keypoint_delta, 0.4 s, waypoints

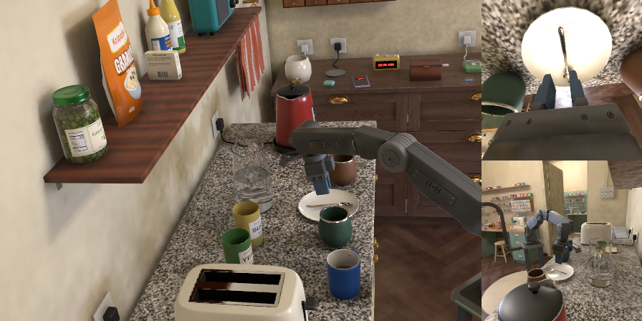R 135 890 1455, 17 98 -4, 22 0 98, 26. Camera 972, -6 47 88, 99 12 0

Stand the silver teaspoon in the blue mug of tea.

R477558513
